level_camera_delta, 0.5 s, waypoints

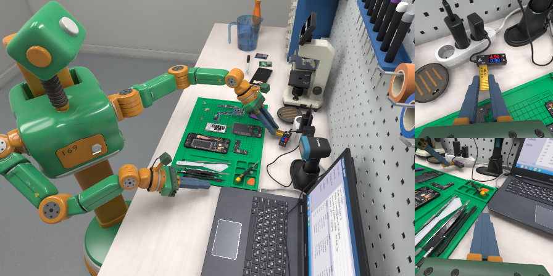R -26 721 528, 88 44 19, 21 0 -98, 0. L 213 718 762, 61 72 -34, -49 1 -87, 17. Camera 1514, -2 70 71, 100 3 0

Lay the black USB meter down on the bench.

R500500500500500500500 L525498498499473501483
